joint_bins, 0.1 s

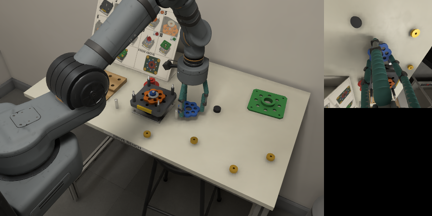R joints 19 -3 53 98 -9 34 16, 591 -158 37, 0 0 -100, -65 -76 0, 75. Torso joints 844. Base. Camera -147 -461 781, 63 36 -69, 49 -87 0

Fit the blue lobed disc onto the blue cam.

127 128 116 130 125 141 129 137 128 128 128 128
